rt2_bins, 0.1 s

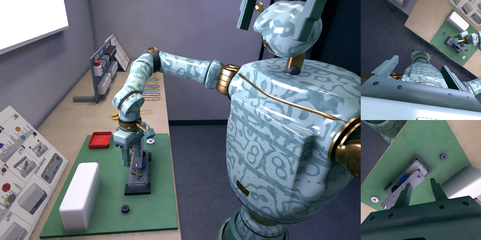R 457 -216 146, 2 1 -100, 78 63 2, 48. L 298 108 594, 17 0 -99, 0 -100 0, 110. Base. Camera 594 389 631, -40 -78 -48, -90 44 4

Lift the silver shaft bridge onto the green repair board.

0 122 118 128 128 129 88 143 128 128 128 128 128 128 0 128 128 128
